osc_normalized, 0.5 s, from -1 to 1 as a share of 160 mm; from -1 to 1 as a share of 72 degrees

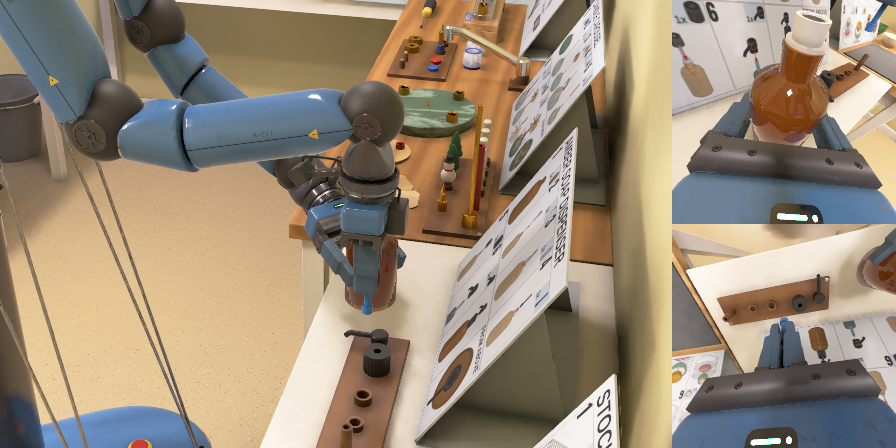R 558 -240 177, 1 0 -100, 10 99 0, 8. L 552 -30 62, 62 -71 -34, -75 -66 0, 80. Base. Camera 627 -1214 831, -10 86 -51, 99 12 1

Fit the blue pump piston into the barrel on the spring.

[-0.034, 0.653, 0.205, 0.000, 0.000, 0.000, 0.87, 0.000, 0.000, 0.000, 0.000, 0.000, 0.000, -0.49, 0.000, 0.000, 0.000]
